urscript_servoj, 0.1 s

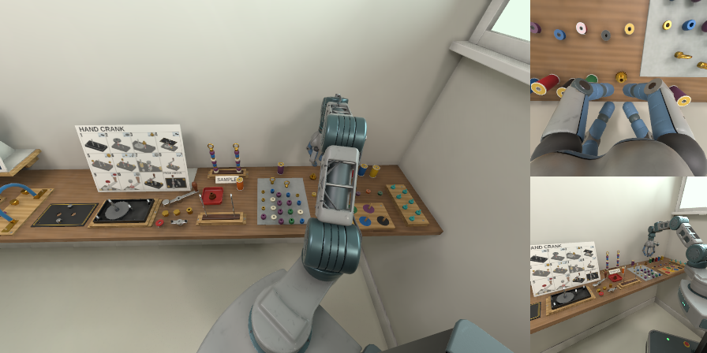R joints 86 -32 44 67 -2 67 -56, 369 -568 113, 3 -3 -100, 100 6 3, 29, tips 0 -24 158, 23 0 158, 0 24 158, -23 0 157. Torso joints 567. Base. Head -43 45. Camera -1 107 742, 52 -48 -71, -68 -73 0
servoj([1.5025, -0.5587, 0.7687, 1.1624, -0.0273, 1.1661, -0.9817])
rq_move(209)
set_thumb([0.000, -0.024, 0.158])
set_index([0.023, 0.000, 0.158])
set_middle([0.000, 0.024, 0.158])
set_ring([-0.023, 0.000, 0.157])
set_torso([0.567])
set_base([0.000, 0.000, 0.0000])
set_head([-0.7528, 0.7846])

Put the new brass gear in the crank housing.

servoj([1.5074, -0.5633, 0.7842, 1.1829, -0.0253, 1.1208, -0.9744])
set_thumb([0.000, -0.025, 0.157])
set_middle([0.000, 0.025, 0.157])
set_base([0.000, 0.000, -0.0004])
